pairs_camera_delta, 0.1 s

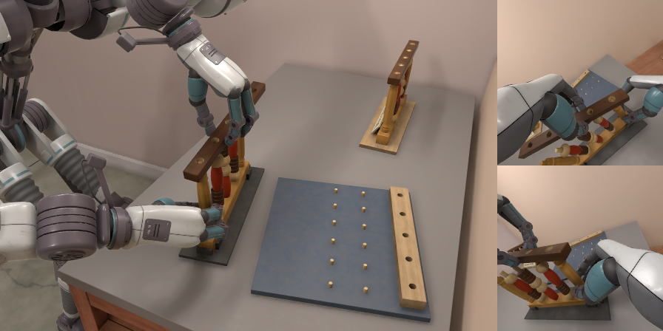R -82 85 800, 31 -5 95, 93 23 -29, 16, tips 22 38 153, 30 75 155, 5 75 154. L -48 -65 798, 3 78 63, -91 -24 35, 23, tips 22 -34 153, 34 -78 155, 9 -78 154. Base. Camera 627, 0 -82 -57

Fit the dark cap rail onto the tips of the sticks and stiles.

R: position x=+0 y=+1 z=+1 rotation rx=-0.1 ry=+0.0 rz=+0.1 grip=-15 thumb thumb_x=-1 thumb_y=+17 thumb_z=-5 index index_x=-1 index_y=-15 index_z=-5 middle middle_x=+0 middle_y=-4 middle_z=-1 | L: position x=-4 y=-2 z=+1 rotation rx=+0.3 ry=-2.3 rz=-1.7 grip=-15 thumb thumb_x=+2 thumb_y=-28 thumb_z=-9 index index_x=-2 index_y=+15 index_z=-5 middle middle_x=-1 middle_y=+12 middle_z=-5
